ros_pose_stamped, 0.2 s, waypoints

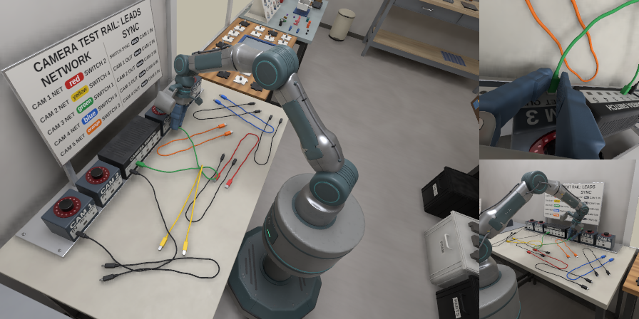R 575 -332 49, 15 34 -93, 35 86 38, 13. Base. Camera 483 512 842, -16 -65 -74, -98 5 17
pose: {position: {x: 0.5752, y: -0.3318, z: 0.0491}, orientation: {x: 0.188, y: 0.963, z: 0.187, w: 0.042}}
gripper: {position: 0.0130}
base: {forward: 0.0000, left: 0.0000, turn_left: 0.000}

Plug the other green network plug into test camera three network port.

pose: {position: {x: 0.5827, y: -0.3344, z: 0.0487}, orientation: {x: 0.187, y: 0.963, z: 0.187, w: 0.045}}
gripper: {position: 0.0000}
base: {forward: 0.0001, left: -0.0001, turn_left: 0.000}
